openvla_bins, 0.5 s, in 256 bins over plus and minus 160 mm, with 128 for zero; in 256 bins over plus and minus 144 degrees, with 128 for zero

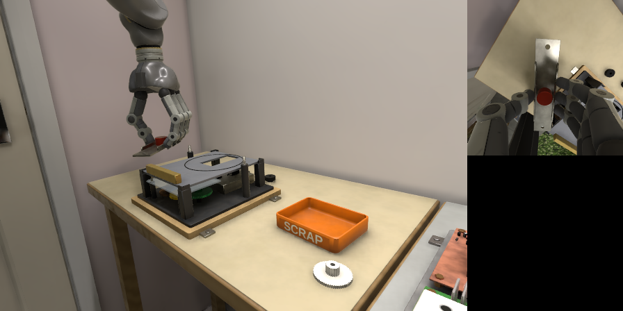R -177 -45 672, 7 97 25, 98 -3 -19, 37, tips 0 -32 176, 30 29 178, 0 29 178, -30 29 178. Camera 1028, -7 -97 -25

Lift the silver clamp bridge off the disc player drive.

69 164 187 130 154 135 38 128 128 128 128 128 128 128 128 128 128 128 128
